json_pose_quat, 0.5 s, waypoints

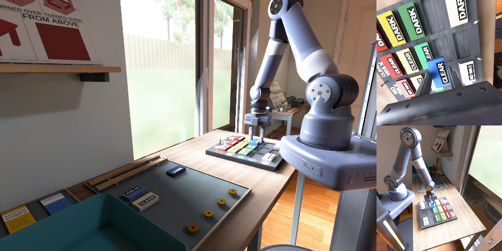R 161 -285 86, 1 0 -100, -71 71 -1, 39. Base. Camera 603 597 395, -12 -96 -24, -99 13 -1
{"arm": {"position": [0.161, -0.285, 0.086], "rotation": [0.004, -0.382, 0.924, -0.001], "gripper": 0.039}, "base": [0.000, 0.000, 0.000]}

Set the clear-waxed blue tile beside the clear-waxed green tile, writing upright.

{"arm": {"position": [0.115, -0.295, 0.056], "rotation": [0.001, -0.382, 0.924, 0.000], "gripper": 0.030}, "base": [0.000, 0.000, 0.001]}
